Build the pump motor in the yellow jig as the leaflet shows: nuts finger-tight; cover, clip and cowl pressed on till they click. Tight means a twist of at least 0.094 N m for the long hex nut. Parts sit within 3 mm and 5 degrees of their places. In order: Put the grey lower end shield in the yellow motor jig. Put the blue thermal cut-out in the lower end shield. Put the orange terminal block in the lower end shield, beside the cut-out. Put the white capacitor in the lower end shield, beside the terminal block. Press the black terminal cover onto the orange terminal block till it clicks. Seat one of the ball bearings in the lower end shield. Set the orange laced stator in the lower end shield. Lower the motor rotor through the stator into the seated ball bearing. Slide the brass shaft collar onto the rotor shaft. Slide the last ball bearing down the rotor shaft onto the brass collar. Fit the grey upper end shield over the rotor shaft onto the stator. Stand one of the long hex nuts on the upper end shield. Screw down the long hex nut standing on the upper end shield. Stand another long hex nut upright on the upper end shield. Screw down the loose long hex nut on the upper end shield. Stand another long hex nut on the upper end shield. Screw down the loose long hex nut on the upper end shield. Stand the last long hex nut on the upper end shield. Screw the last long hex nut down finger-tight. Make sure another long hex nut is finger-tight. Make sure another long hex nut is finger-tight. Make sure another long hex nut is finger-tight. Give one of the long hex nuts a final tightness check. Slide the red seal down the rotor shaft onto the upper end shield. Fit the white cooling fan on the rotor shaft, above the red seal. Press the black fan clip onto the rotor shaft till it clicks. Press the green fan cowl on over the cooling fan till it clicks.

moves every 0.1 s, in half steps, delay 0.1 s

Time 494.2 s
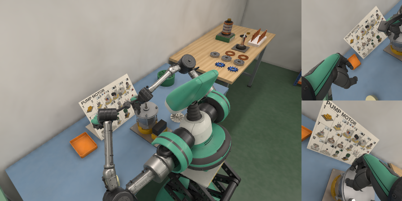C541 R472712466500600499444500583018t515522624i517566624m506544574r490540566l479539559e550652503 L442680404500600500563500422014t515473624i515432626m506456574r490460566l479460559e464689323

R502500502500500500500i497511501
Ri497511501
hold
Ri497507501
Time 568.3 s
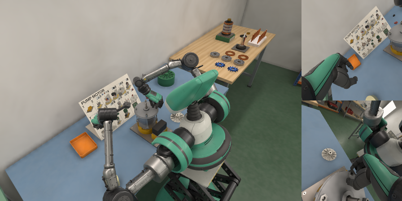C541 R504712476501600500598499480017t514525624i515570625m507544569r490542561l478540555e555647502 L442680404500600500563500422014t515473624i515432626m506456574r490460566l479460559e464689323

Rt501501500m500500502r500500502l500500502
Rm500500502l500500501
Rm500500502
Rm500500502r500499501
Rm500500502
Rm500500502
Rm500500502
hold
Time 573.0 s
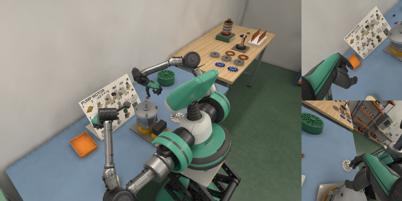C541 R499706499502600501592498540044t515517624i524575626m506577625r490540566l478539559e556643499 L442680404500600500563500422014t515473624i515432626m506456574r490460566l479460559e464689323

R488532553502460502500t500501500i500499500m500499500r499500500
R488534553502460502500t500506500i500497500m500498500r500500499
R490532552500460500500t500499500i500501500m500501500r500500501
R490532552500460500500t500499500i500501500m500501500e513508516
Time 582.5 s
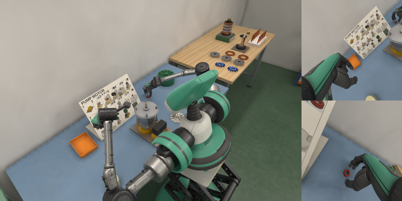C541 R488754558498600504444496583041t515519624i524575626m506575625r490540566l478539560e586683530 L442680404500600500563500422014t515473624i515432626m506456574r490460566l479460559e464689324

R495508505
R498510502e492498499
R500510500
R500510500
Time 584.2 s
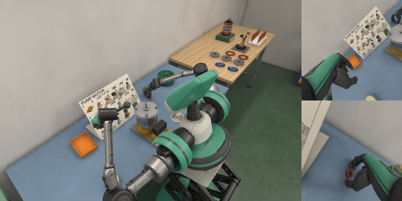C541 R487759560498600504444496583041t515519624i524575626m506575625r490540566l478539560e583684530 L442680404500600500563500422014t515473624i515432626m506456574r490460566l479460559e464689324

Ri500494500m500495500
Rt500504500i500494500m500495500
Rt500504500i500494500m500495500
Rt500504500i500494500m500495500
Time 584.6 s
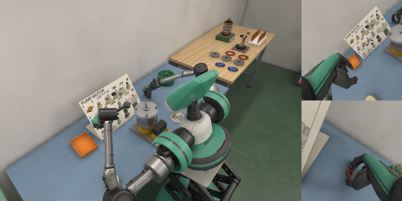C541 R487759559498600503444497583030t515523624i524567626m506569625r490540566l478539560e584684530 L442680404500600500562500422014t515473624i515432626m506456574r490460566l479460559e464689324

Rt500505500i500494500m500495500
Rt500505500i500494500m500495500
Rt500502500i500493500m500495500
Rt500504499i499497499m500499499
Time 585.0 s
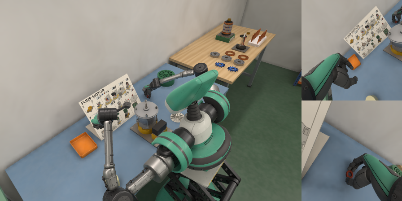C541 R487759559498600503444497583022t515525625i524561626m506564626r490540566l478539560e584684530 L442680404500600500563500422014t515473624i515432626m506456574r490460566l479460559e464689324

Rt501509498i499497498m500498498r500500498l501500498
Rt501514497i498496498m500496498r500500497
Ri499495498l501500497
Rt501513497i499493498m500494498r500500497
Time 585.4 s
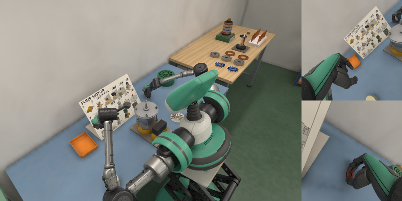C541 R487759559498600503444497583021t515526624i524561626m506563625r490540564l479539558e584684530 L442680404500600500563500422014t515473624i515432626m506456574r490460566l479460559e464689324

Rr500500497l501500497
Rr500500497
Rt501511497i499494498m500495498r500500497l500500498
Rt500509498i499495499m500496499r500500497l500500498
Rt500508498i499496499m500497499l500500498
Rt500507499r500501498l500501498
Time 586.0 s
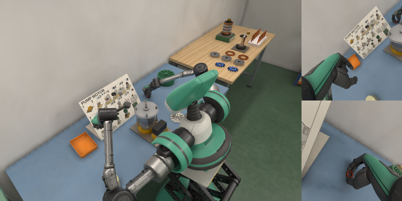C541 R487759559498600503444496583020t515526624i524560626m507563625r490540559l479539554e584684530 L442680404500600500563500422014t515473624i515432626m506456574r490460566l479460559e464689324

R500502500500500498500t500506499i499496499r499502499l500501499
R500504502497500496500i499497499m499497499r499502500l500501500
R500506502495500495500t500506499m499498499r500501501l500500501
R500506502495500495500r500500502l500500502
Rt500505499
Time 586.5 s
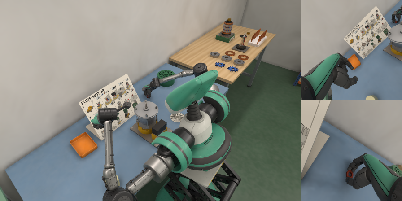C541 R487760559500600501444499583021t515526625i524560626m506563625r490542558l479541553e583684530 L442680404500600500563500422014t515473624i515432626m506456574r490460566l479460559e464689324

hold
Rr500500501
Ri500498499m500499500l501500501
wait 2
Rt501508498i499497499m500497499
Ri499496499r500500499l500500499
R502502502r500500498
R502500502l500500498
R500498502r500501498
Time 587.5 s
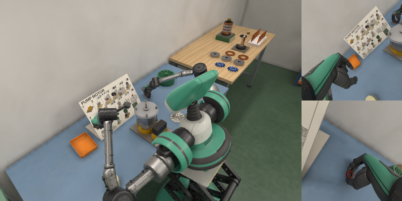C541 R487760559501600500444501583021t515526624i524560625m506563625r490541560l479540554e582684530 L442680404500600500563500422014t515473624i515432626m506456574r490460566l479460559e464689324

R500494500
R500492500t500507499
R500492500t500506499i499497499m500498500r500500501
R500494500l500500501
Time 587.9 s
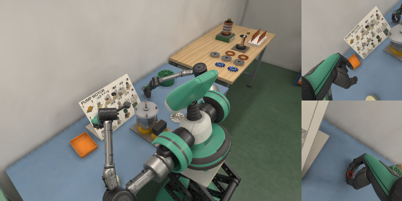C541 R487759559501600500444501583021t515526624i524560625m506563625r490542558l479540553e582683530 L442680404500600500562500422014t515473624i515432626m506456574r490460566l479460559e464689324

hold
Rr500499501
hold
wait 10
R500480500
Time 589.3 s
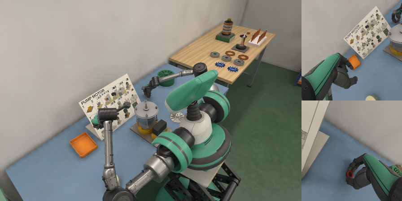C541 R487758559501600500444501583021t515526624i524561625m506564626r490541560l478540554e582683530 L442680404500600500563500422014t515473624i515432626m506456574r490460566l479460559e464689324

R500458500
R500430498
R501414492500498500500
R499406472500494500500
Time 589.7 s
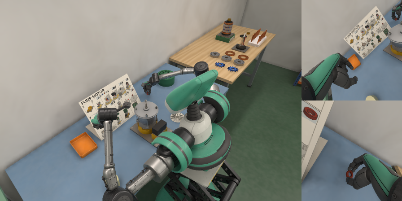C541 R487748559501600500444500583021t515526624i524561625m506564626r490541560l478540554e584681530 L442680404500600500563500422014t515473624i515432626m506456574r490460566l479460559e464689324

R499410445500492500500e517464491
R500422423502488500500t500506499m500497499e513462490
R497432409502486498500t500507498m500496498
R498442403502486498500t500508498r500501499
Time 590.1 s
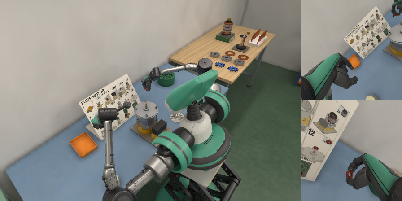C541 R487731548501600501439499579021t515526624i524561625m506563626r490541560l478540554e588674528 L442680404500600500563500422014t515473624i515432626m506456574r490460566l479460559e464689324

R498444403502486498500l500500499
R498444403502486498500
R498442401502484498500
R498444401502484500500
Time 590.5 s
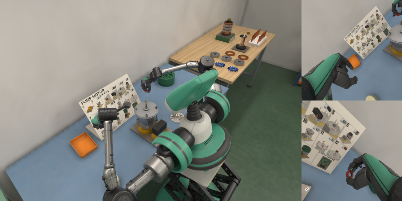C541 R487719528502600503431499573021t514526624i524561625m506563625r490542559l478540553e588668526 L442680404500600500563500422014t515473624i515432626m506456574r490460566l479460559e464689323

R498444401502486500500e487462482
R500444403502486500500e484458478
R498442403504486497500
R498442403504486497500
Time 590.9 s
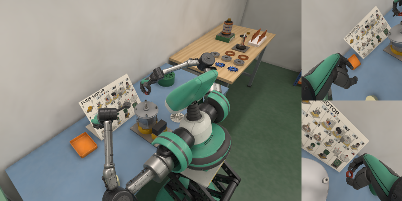C541 R487708508501600506424497565020t514526624i524561625m506563625r490542559l478540553e586661523 L442680404500600500563500422014t515473624i515432626m506456574r490460566l479460559e464690324

R498444401502484500500
R498444403502484500500
R501446405502486500500
R499462409502486500500e472462466
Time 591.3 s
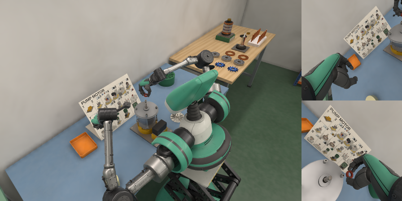C541 R487696488501600509418496556020t514526624i524561625m506563625r490542559l478540553e580653517 L442680404500600500563500422014t515473624i515432626m506456574r490460566l479460559e464689324

R499482419502488500500
R499508445500492500500
R500526476t501505499i500497500m500497499
R501524496l501500501
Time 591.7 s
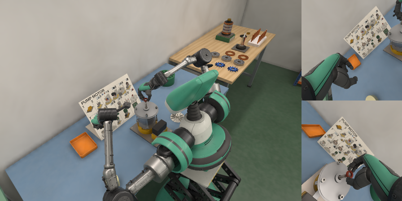C541 R487694473500599510414495551021t514526624i524561625m506563625r490542559l478540553e575647512 L442680404500600500563500422014t515473624i515432626m506456574r490460566l479460559e464689323

Rr500500501
Rt500506499
hold
hold
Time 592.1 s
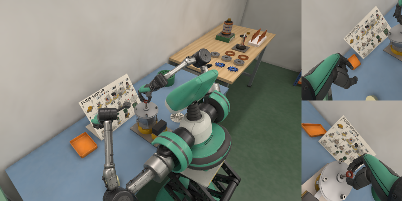C541 R487697473500600509414496551021t515526624i524560626m506563625r490542560l479540554e574648512 L442680404500600500563500422014t515473624i515432626m506456574r490460566l479460559e464689323

hold
hold
R498504502498500500500
R498508502496500501500
R500510500
